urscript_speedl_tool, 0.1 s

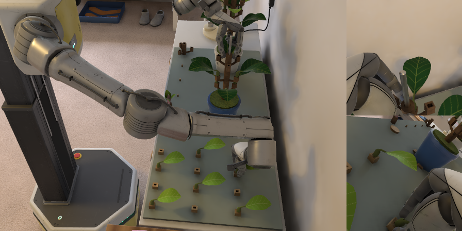R 205 957 749, 2 100 2, -17 -1 99, 7, tips 16 34 134, 17 67 136, 7 47 80, -11 43 71. L 186 686 1035, -4 89 -46, -100 0 8, 10, tips 15 -30 134, 17 -66 136, 7 -48 68, -11 -47 60. Base. Camera 998, -1 68 73, 100 1 0

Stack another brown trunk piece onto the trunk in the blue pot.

speedl(in_tool([0.000, 0.000, 0.000, 0.00, 0.00, 0.00]), a=5) # right
rq_move(251) # right
set_thumb([0.000, 0.000, 0.000]) # right
set_index([0.001, -0.015, 0.000]) # right
set_middle([0.000, 0.000, 0.000]) # right
set_ring([0.000, 0.000, 0.000]) # right
speedl(in_tool([0.000, 0.000, 0.000, 0.00, 0.00, 0.00]), a=5) # left
rq_move(228) # left
set_thumb([-0.003, 0.014, -0.003]) # left
set_index([0.000, -0.012, 0.002]) # left
set_middle([0.000, 0.000, 0.000]) # left
set_ring([0.000, 0.000, 0.000]) # left
set_base([0.000, 0.000, 0.00])
